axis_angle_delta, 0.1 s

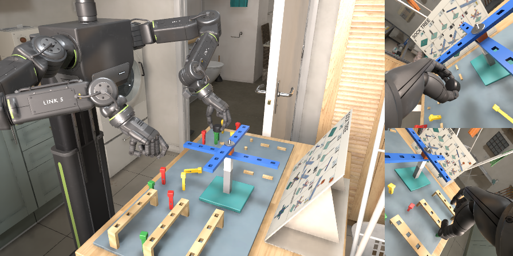R 446 -257 1072, 0 0 -100, 97 26 0, 25, tips 13 13 90, 13 66 92, 5 36 62, -9 34 56, -18 33 50. L 499 82 1030, 1 -1 -100, -99 -14 0, 25, tips 13 -19 104, 20 -55 106, 5 -57 105, -8 -34 49, -18 -33 45. Base. Camera 860 -811 1476, -41 80 -43, 89 45 -2

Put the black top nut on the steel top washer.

right position: 0.1 -0.1 -0.1; rotation: 0.99 0.12 0.04 0.1; gripper: 2.5; thumb: 0.0 0.0 0.0; middle: 0.0 0.0 -0.1; little: 0.0 0.0 0.0
left position: 4.3 -3.4 3.7; rotation: 0.01 0.01 1.00 8.5; gripper: 1.0; thumb: 0.1 -1.2 -0.3; index: -0.1 0.6 -0.2; middle: 0.0 0.5 -0.2; ring: 0.0 0.0 0.0; little: 0.0 -0.1 -0.1
base: 0.0 0.0 0.0
